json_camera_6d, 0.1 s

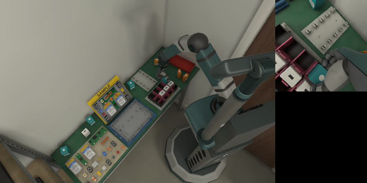R 207 -85 1493, 53 72 44, -56 -8 82, 36, tips 12 16 124, 23 65 96, 5 68 101. Base. Camera 2134, -5 -49 -87
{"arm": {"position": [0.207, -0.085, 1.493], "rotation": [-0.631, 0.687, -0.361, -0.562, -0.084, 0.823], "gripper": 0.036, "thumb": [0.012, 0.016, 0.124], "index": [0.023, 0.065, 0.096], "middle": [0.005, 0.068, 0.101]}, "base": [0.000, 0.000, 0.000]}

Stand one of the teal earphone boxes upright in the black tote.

{"arm": {"position": [0.206, -0.084, 1.498], "rotation": [-0.631, 0.686, -0.362, -0.552, -0.069, 0.831], "gripper": 0.021, "thumb": [0.012, 0.023, 0.124], "index": [0.023, 0.065, 0.096], "middle": [0.005, 0.067, 0.101]}, "base": [0.000, 0.000, 0.000]}
